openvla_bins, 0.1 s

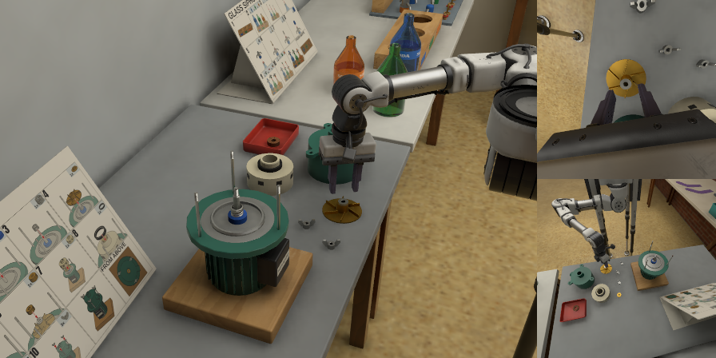R 166 16 1333, 0 82 57, -99 8 -12, 40. Base. Camera 845, -1 -82 -57

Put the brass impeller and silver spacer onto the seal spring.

128 131 130 128 128 128 93 128 128 128
